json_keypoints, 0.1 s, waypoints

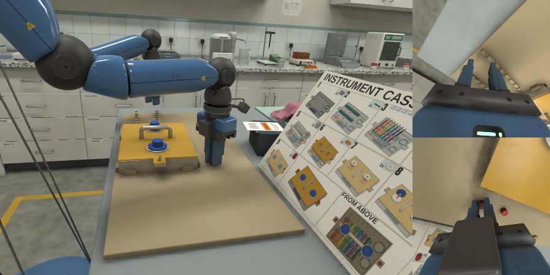R 580 -105 28, 0 0 -100, -54 84 0, 15. L 446 340 69, 0 0 -100, 58 -82 0, 35. Base. Camera 395 -731 355, 23 90 -38, 97 -23 6
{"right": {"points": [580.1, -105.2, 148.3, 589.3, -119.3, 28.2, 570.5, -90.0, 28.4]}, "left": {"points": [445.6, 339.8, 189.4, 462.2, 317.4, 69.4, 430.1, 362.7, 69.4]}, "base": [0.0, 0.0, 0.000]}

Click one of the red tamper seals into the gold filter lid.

{"right": {"points": [579.4, -105.5, 160.0, 584.9, -113.4, 39.9, 574.1, -96.6, 40.0]}, "left": {"points": [445.6, 339.8, 188.5, 462.2, 317.4, 68.6, 430.1, 362.7, 68.5]}, "base": [0.7, -0.2, 0.000]}
